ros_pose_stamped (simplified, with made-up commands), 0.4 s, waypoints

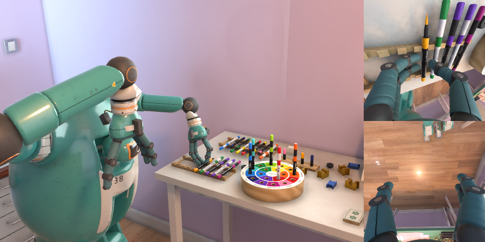R 303 -189 334, 0 0 -100, 18 98 -1, 126, tips 0 -75 146, 12 74 147, -12 74 147. L 172 515 33, 33 -24 -91, 91 -18 38, 16, tips 0 17 145, 12 -16 146, -12 -16 147. Base. Camera 829 -924 764, -44 84 -33, 89 45 -5
right_pose: {position: {x: 0.3026, y: -0.1889, z: 0.3342}, orientation: {x: -0.089, y: -0.996, z: 0.002, w: 0.001}}
right_gripper: {position: 0.1261}
right_thumb: {thumb_x: 0.0000, thumb_y: -0.0749, thumb_z: 0.1456}
right_index: {index_x: 0.0115, index_y: 0.0736, index_z: 0.1467}
right_middle: {middle_x: -0.0115, middle_y: 0.0736, middle_z: 0.1467}
left_pose: {position: {x: 0.1722, y: 0.5149, z: 0.0332}, orientation: {x: 0.765, y: 0.609, z: 0.056, w: 0.203}}
left_gripper: {position: 0.0158}
left_thumb: {thumb_x: 0.0000, thumb_y: 0.0168, thumb_z: 0.1451}
left_index: {index_x: 0.0115, index_y: -0.0161, index_z: 0.1462}
left_middle: {middle_x: -0.0115, middle_y: -0.0161, middle_z: 0.1469}
base: {forward: 0.0000, left: 0.0000, turn_left: 0.000}

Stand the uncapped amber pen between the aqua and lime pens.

right_pose: {position: {x: 0.3022, y: -0.1887, z: 0.3337}, orientation: {x: -0.088, y: -0.996, z: 0.003, w: 0.002}}
left_pose: {position: {x: 0.1748, y: 0.5140, z: 0.0252}, orientation: {x: 0.767, y: 0.606, z: 0.055, w: 0.202}}
left_gripper: {position: 0.0152}
left_thumb: {thumb_x: 0.0000, thumb_y: 0.0169, thumb_z: 0.1450}
left_index: {index_x: 0.0115, index_y: -0.0153, index_z: 0.1461}
left_middle: {middle_x: -0.0115, middle_y: -0.0160, middle_z: 0.1469}
base: {forward: 0.0002, left: -0.0001, turn_left: 0.000}
